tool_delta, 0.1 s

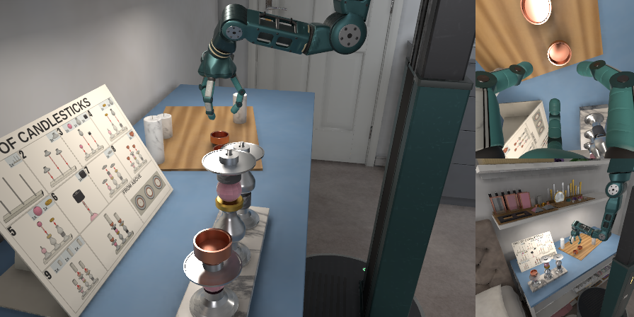R -50 365 1028, 1 100 0, 65 -1 -76, 68, tips 0 -42 152, 37 21 152, -37 21 152. Base. Camera 1285, 0 45 89, 100 -1 0

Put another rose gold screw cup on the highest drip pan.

R530463528501500510501t500500500i500500500m500500500 B500500500
